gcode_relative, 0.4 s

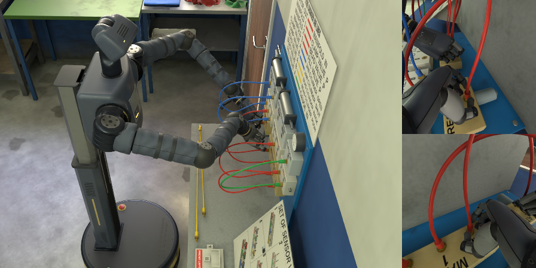R 659 37 933, 82 -37 -43, -4 72 -70, 11, tips 17 29 107, 17 65 108, 6 44 74, -10 40 66, -22 39 59. L 653 222 929, 81 2 -58, -2 100 0, 10, tips 18 -29 106, 17 -65 108, 6 -43 74, -9 -41 66, -22 -40 60. Base. Camera 407 -1213 2197, -2 73 -68, 100 4 1

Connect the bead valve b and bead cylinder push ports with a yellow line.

T1 G91 G1 X-24.1 Y2.4 Z26.3 A2.6 B-1.7 C-5.1 S10.8
T2 G91 G1 X-22.3 Y13.0 Z11.8 A-0.9 B0.8 C5.1 S10.1
